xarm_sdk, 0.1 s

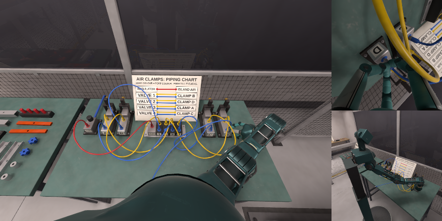R 578 -262 81, 49 52 -70, 49 49 72, 0, tips 0 1 147, 10 6 150, -10 6 151. Base. Head 13 51. Camera 102 18 750, 62 14 -78, 22 -97 0
arm.set_servo_cartesian([578.1, -262.3, 80.8, 134.3, -0.7, 135.7])
arm.set_gripper_position(0)
arm.move_thumb(0.0, 1.0, 146.6)
arm.move_index(10.3, 5.9, 150.2)
arm.move_middle(-9.8, 5.7, 150.7)
base.move(0.0, 0.0, 0.0)
head.move(12.9, 50.9)

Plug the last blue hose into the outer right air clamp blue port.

arm.set_servo_cartesian([577.9, -261.9, 75.2, 134.9, -1.1, 135.6])
arm.set_gripper_position(188)
arm.move_thumb(0.0, 19.2, 132.4)
arm.move_index(-21.8, -12.6, 121.3)
arm.move_middle(22.7, -13.4, 120.6)
head.move(13.0, 50.9)
